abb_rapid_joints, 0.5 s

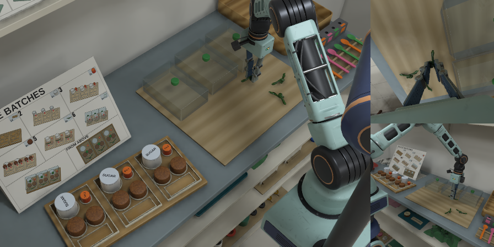R joints 17 49 -18 85 17 49 -130, 523 -276 69, -2 0 -100, 100 -2 -2, 16. Torso joints 422. Base. Camera -168 673 1251, 46 -42 -79, -67 -74 0
MoveAbsJ [17.3,49.4,-17.9,85.1,17.4,49.3,-129.9], vmax, fine, tool0;
g_MoveTo 16.1;
Set_torso [422.1];
Set_base [0.0,0.0,0.0];

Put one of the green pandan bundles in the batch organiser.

MoveAbsJ [4.0,40.3,-18.0,98.6,14.9,46.8,-116.7], vmax, fine, tool0;
g_MoveTo 12.7;
Set_base [0.0,-0.1,0.0];
